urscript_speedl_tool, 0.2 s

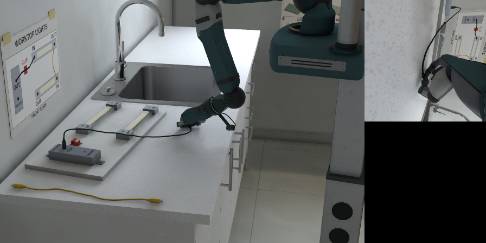R 24 816 1954, -21 67 71, -97 -3 -26, 0, tips 17 36 105, 20 57 107, 6 44 65. Base. Camera 818, 0 38 93, 100 0 0

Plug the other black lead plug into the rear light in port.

speedl(in_tool([-0.071, 0.041, -0.065, -0.05, 0.14, 0.17]), a=5)
rq_move(255)
set_thumb([0.000, 0.000, 0.000])
set_index([0.004, -0.001, 0.002])
set_middle([0.000, 0.005, -0.005])
set_base([0.000, 0.000, 0.00])
